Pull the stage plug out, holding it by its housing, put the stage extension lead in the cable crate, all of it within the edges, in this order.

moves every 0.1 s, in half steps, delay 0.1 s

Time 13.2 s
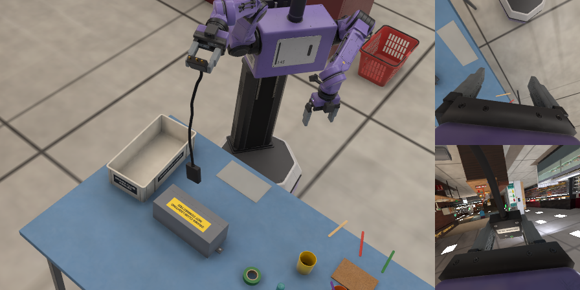C548 R502737536466522409594500465055e552766654 L622841592500600500596500527094e660783667

R367478555500514500500
R367492553500514500500
R369496545500516500500
R387500529500516500500
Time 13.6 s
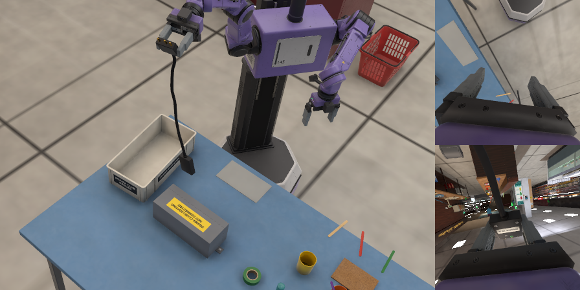C548 R480732545458521412590500457055e539767654 L622841592500600500596500527094e660783667

R406502513500516500500
R421522501500514502500
R427546494500514502500
R434578492
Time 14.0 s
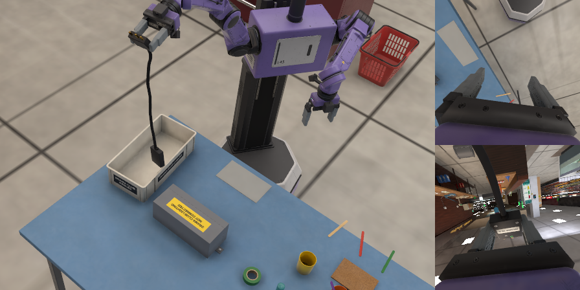C548 R462734548451521416586500450055e528772650 L622841592500600500596500527094e660783667

R441604496e525482517
R453626497
R463636501500502498500
R482640508508502494500
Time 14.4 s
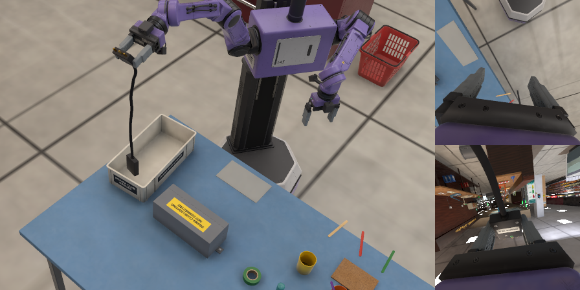C548 R452749546447521417584500446055e530770651 L622841592500600500596500527094e660783667

R496642516517500488500
R507642520525500484500
R513642522530500481500
R511644523530500481500
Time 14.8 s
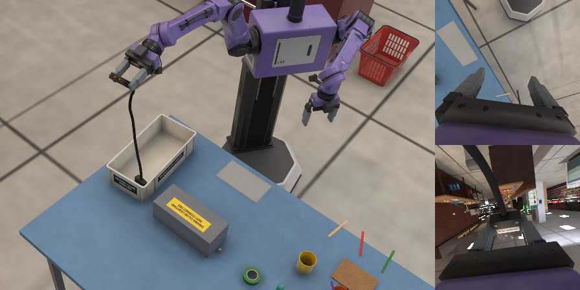C548 R449773548448529420584500446055e532767656 L622841592500600500596500527094e660783667

R511644523528500480500
R510644525527500482500
R512640528527500482500
R513640530527500482500
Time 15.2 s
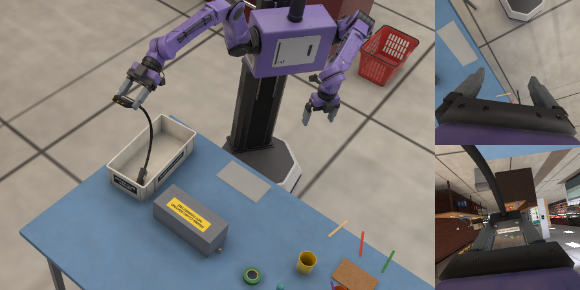C548 R451798552452547426584500446055e532767656 L622841592500600500596500527094e660783667

R513638532527500482500e494512482
R515640533527500482500e493514480
R514638534527500482500e489518477
R514638536525500482500e485520478
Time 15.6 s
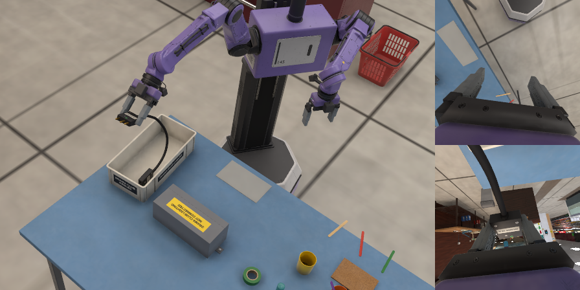C548 R453821557458563435584500446055e531769653 L622841592500600500596500527094e660783667

R511638538525500484500
R513636538525500484500
R513638538525500484500
R513634538525500482500
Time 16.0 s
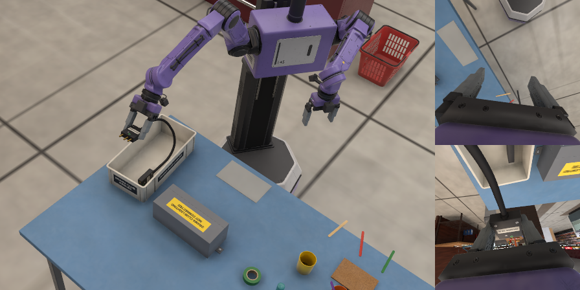C548 R455845563464576445584500446055e528772649 L622841592500600500596500527094e660783667

R513632538525500484500
R510610533522500485500
R510586525517500490500
R506550516
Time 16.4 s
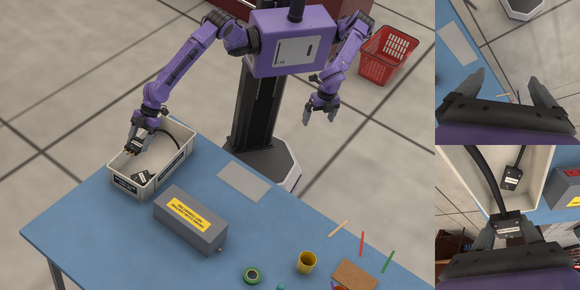C548 R457867569472586457584500446055e524778644 L622841592500600500596500527094e660783667

R504522509505500497500
R503504503
hold
hold
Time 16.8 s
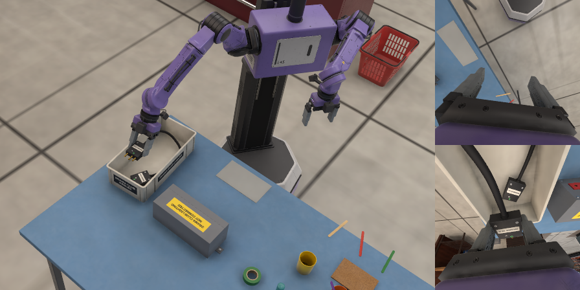C548 R457874571475588460584500446055e522781642 L622841592500600500596500527094e660783667

hold
R504524516505506497500
R509550531511510497500
R513582549518516494500
R515596555520518493500
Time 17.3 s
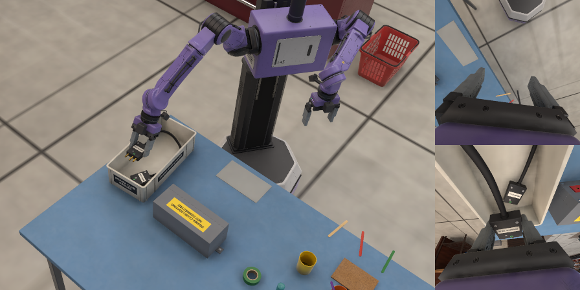C548 R458877573475589463583501444055e523782641 L622841592500600500596500527094e660783667

R513602555518516492500
R511598546516512494500
R506584533509508496500
R503572521
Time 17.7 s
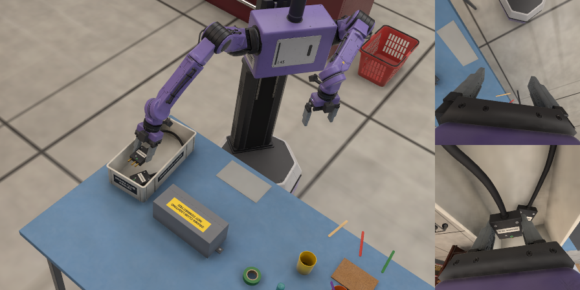C548 R460894581475594475578504438055e523788635 L622841592500600500596500527094e660783667

R501558513e488534483
R500548508500502500500e489530485
R501530504e494520490
Re493510496
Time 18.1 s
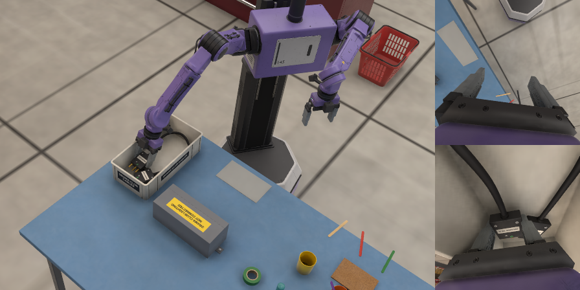C548 R460905584476594478577505436055e521794632 L622841592500600500596500527094e660783667

hold
R500500502
hold
R500500500
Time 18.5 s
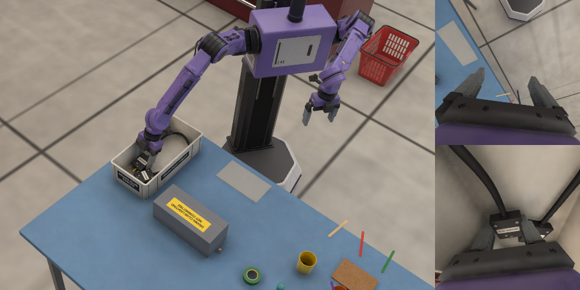C548 R460907584475594478577505436055e520795632 L622841592500600500596500527094e660783667

R500500500500500500510
R500500500500500500509
hold
hold
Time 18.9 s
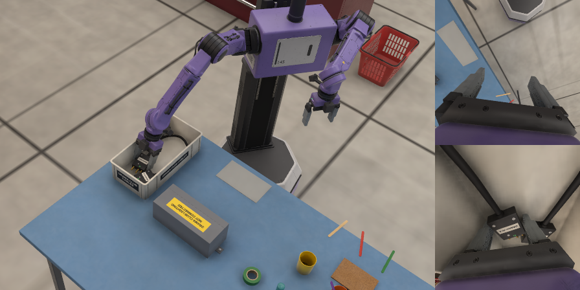C548 R460907584475594478577506436064e520795631 L622841592500600500596500527094e660783667

R501484502500500500497
R503454503500500500496
R511420505500500498500
R518390509
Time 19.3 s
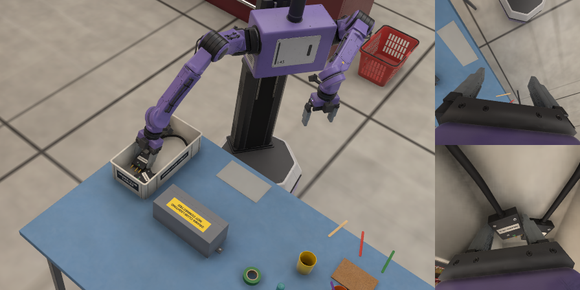C548 R460903584475594478577505437061e521794632 L622841591500600500596500527094e660783667

R528376513503500495500
R535370517504500491500
R541372518507500487503
R544376521508500485500
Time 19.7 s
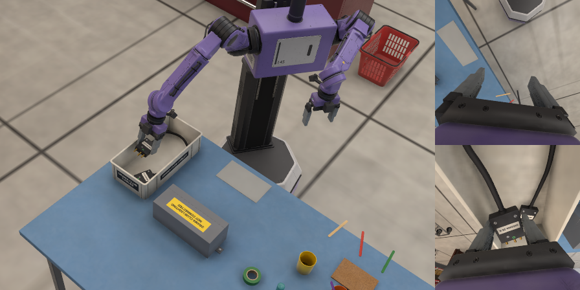C548 R465883586479595479577504437062e528782638 L622841592500600500596500527094e660783667

R541386518507498487530
R533406517507498489500
R524434512
R513466505503500495500
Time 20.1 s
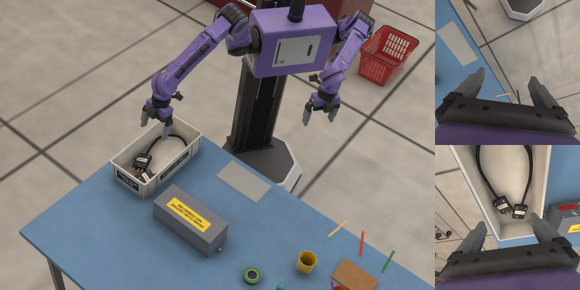C548 R471865589485597483578501438094e536773645 L622841592500600500596500527094e660783667

hold
hold
R500500500
hold
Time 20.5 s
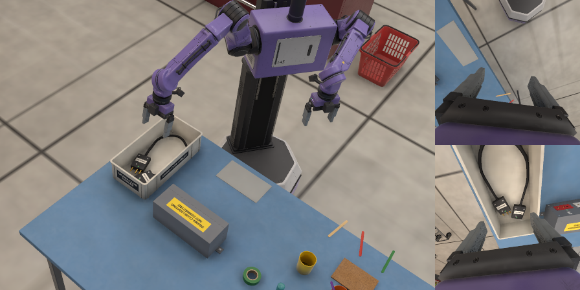C548 R472863590487598484578500437094e537771647 L622841592500600500596500527094e660783667

hold
hold
hold
R498500501
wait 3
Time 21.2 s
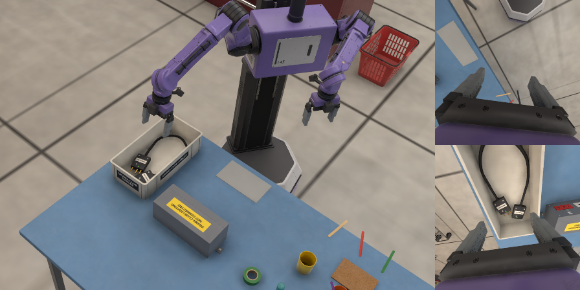C548 R472863590487598484578500437094e537771647 L622841592500600500596500527094e660783667

hold
hold
hold
hold
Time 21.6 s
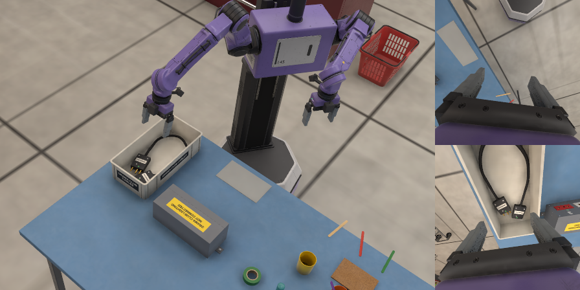C548 R472863590487598484578500437094e537771647 L622841592500600500596500527094e660783667

hold
hold
hold
hold
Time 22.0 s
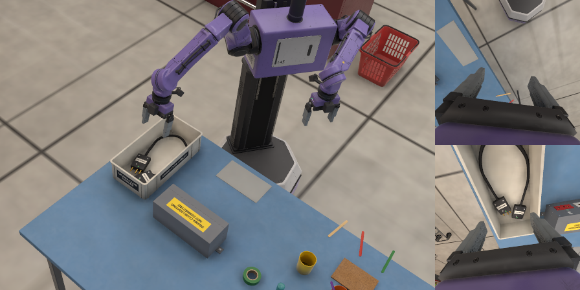C548 R472863590487598484578500437094e537771647 L622841592500600500596500527094e660783667

done
